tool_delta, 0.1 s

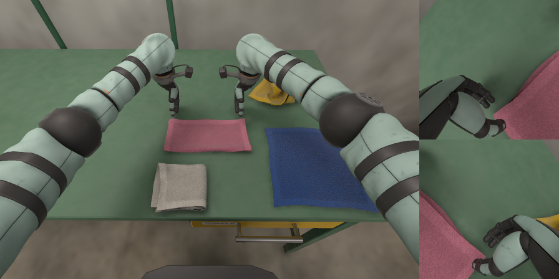R 98 479 470, 0 84 -54, 0 54 84, 31, tips 13 18 105, 18 61 105, 4 61 105. L -116 478 470, 0 84 -54, 0 -54 -84, 31, tips 13 -18 104, 18 -61 105, 3 -61 105. Base. Head 0 45. Camera 1342, 0 80 60, 100 0 0

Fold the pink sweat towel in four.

R498498483489500500499t500499500i500500500m500500500 L502502485512499500501t500501500i500500500m500499500 B500500500 E500501
